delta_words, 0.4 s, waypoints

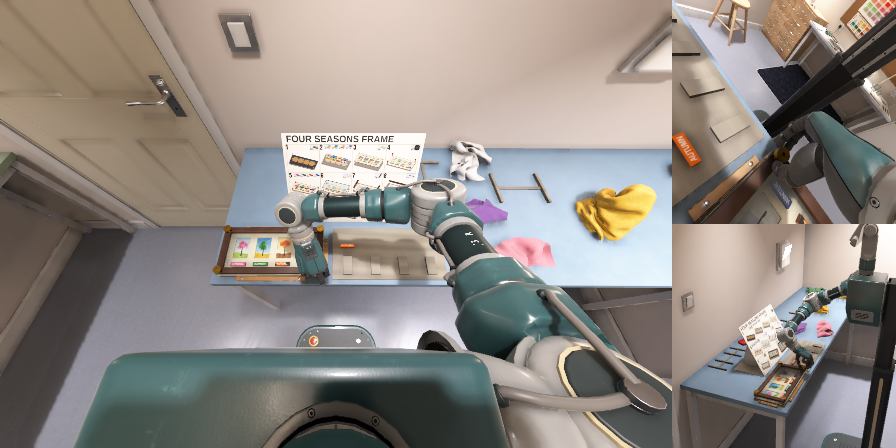R -51 662 200, 0 100 1, 40 1 -92, 21, tips 15 30 124, 24 65 125, 6 67 125, -10 43 56, -22 42 51. Base. Head 0 62. Camera 1495, 0 88 47, 100 0 0

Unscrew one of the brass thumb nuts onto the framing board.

R right 3 up 1 near 3 cw 49 open 5t500497500i500504500m500501500r500498504l501498503 B500500500
